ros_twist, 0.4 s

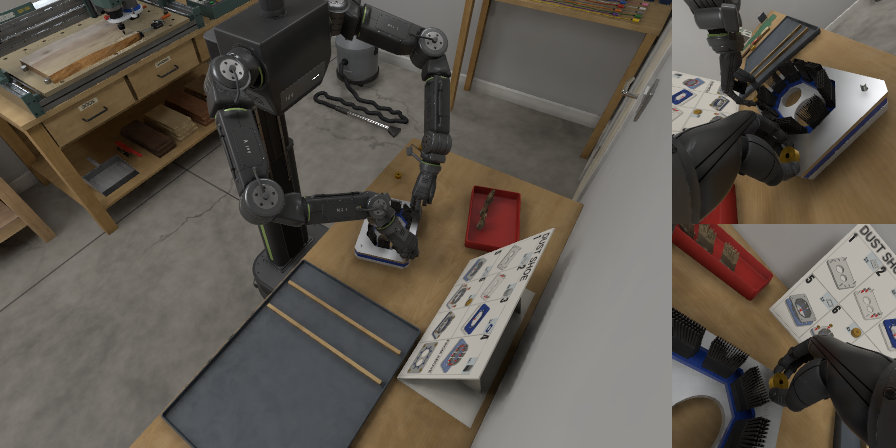R 551 -121 903, 0 1 -100, 99 17 0, 16, tips 12 24 104, 20 52 105, 5 54 106, -9 35 48, -18 34 43. L 492 62 902, 1 2 -100, -22 98 2, 16, tips 15 -25 104, 20 -55 106, 4 -53 105, -8 -34 48, -18 -34 44. Base. Camera 831 -752 1873, -40 48 -78, 80 59 -5

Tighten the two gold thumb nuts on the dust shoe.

right_twist: {linear: {x: 0.001, y: 0.001, z: 0.000}, angular: {x: -0.01, y: 0.00, z: -0.67}}
right_gripper: {position: 0.002}
right_thumb: {thumb_x: 0.000, thumb_y: 0.000, thumb_z: 0.000}
right_index: {index_x: 0.000, index_y: 0.000, index_z: 0.000}
right_middle: {middle_x: -0.001, middle_y: -0.002, middle_z: -0.001}
right_ring: {ring_x: 0.001, ring_y: 0.002, ring_z: -0.002}
right_little: {little_x: 0.000, little_y: 0.000, little_z: 0.000}
left_twist: {linear: {x: 0.002, y: 0.000, z: 0.000}, angular: {x: 0.00, y: 0.00, z: -0.67}}
left_gripper: {position: 0.001}
left_thumb: {thumb_x: -0.003, thumb_y: 0.000, thumb_z: -0.001}
left_index: {index_x: -0.002, index_y: 0.004, index_z: -0.001}
left_middle: {middle_x: 0.000, middle_y: 0.000, middle_z: 0.000}
left_ring: {ring_x: 0.000, ring_y: -0.002, ring_z: -0.003}
left_little: {little_x: -0.001, little_y: -0.003, little_z: -0.002}
cmd_vel: {linear: {x: 0.000, y: 0.000}, angular: {z: 0.000}}
